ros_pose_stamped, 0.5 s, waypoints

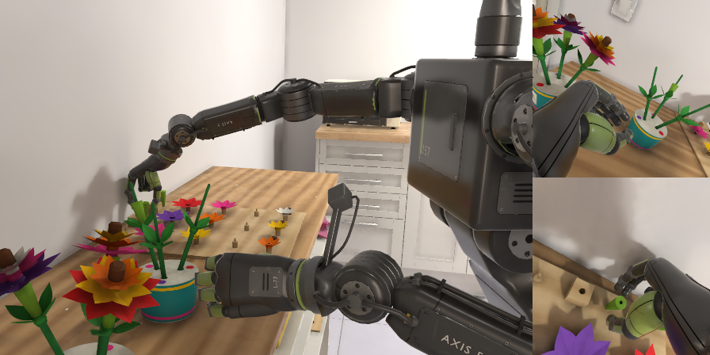R 660 -472 46, 0 0 -100, 92 -38 -1, 37, tips 15 21 124, 24 73 125, 6 72 126, -10 40 66, -22 39 59. L 448 140 130, 30 -87 -40, -95 -25 -16, 11, tips 15 -34 124, 21 -60 125, 4 -60 125, -12 -60 122, -28 -62 109. Base. Camera 442 786 419, -7 -97 -23, -100 7 1
right_pose: {position: {x: 0.6595, y: -0.4724, z: 0.0461}, orientation: {x: -0.831, y: -0.556, z: 0.001, w: 0.003}}
right_gripper: {position: 0.0366}
right_thumb: {thumb_x: 0.0153, thumb_y: 0.0209, thumb_z: 0.1244}
right_index: {index_x: 0.0236, index_y: 0.0727, index_z: 0.1254}
right_middle: {middle_x: 0.0064, middle_y: 0.0722, middle_z: 0.1257}
right_ring: {ring_x: -0.0101, ring_y: 0.0403, ring_z: 0.0662}
right_little: {little_x: -0.0215, little_y: 0.0393, little_z: 0.0594}
left_pose: {position: {x: 0.4480, y: 0.1402, z: 0.1302}, orientation: {x: 0.634, y: -0.545, z: 0.473, w: 0.278}}
left_gripper: {position: 0.0111}
left_thumb: {thumb_x: 0.0147, thumb_y: -0.0336, thumb_z: 0.1243}
left_index: {index_x: 0.0210, index_y: -0.0595, index_z: 0.1254}
left_middle: {middle_x: 0.0041, middle_y: -0.0598, middle_z: 0.1249}
left_ring: {ring_x: -0.0125, ring_y: -0.0601, ring_z: 0.1218}
left_little: {little_x: -0.0278, little_y: -0.0621, little_z: 0.1093}
base: {forward: 0.0000, left: 0.0000, turn_left: 0.000}

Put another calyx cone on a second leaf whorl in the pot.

right_pose: {position: {x: 0.6596, y: -0.4725, z: 0.0462}, orientation: {x: -0.831, y: -0.556, z: 0.001, w: 0.003}}
right_gripper: {position: 0.0204}
right_thumb: {thumb_x: 0.0154, thumb_y: 0.0286, thumb_z: 0.1244}
right_index: {index_x: 0.0236, index_y: 0.0638, index_z: 0.1255}
right_middle: {middle_x: 0.0064, middle_y: 0.0618, middle_z: 0.1258}
right_ring: {ring_x: -0.0102, ring_y: 0.0402, ring_z: 0.0654}
right_little: {little_x: -0.0214, little_y: 0.0396, little_z: 0.0591}
left_pose: {position: {x: 0.4480, y: 0.1404, z: 0.1301}, orientation: {x: 0.634, y: -0.545, z: 0.473, w: 0.278}}
left_gripper: {position: 0.0109}
left_thumb: {thumb_x: 0.0147, thumb_y: -0.0337, thumb_z: 0.1243}
left_index: {index_x: 0.0210, index_y: -0.0592, index_z: 0.1257}
left_middle: {middle_x: 0.0041, middle_y: -0.0599, middle_z: 0.1249}
base: {forward: -0.0001, left: -0.0001, turn_left: 0.000}
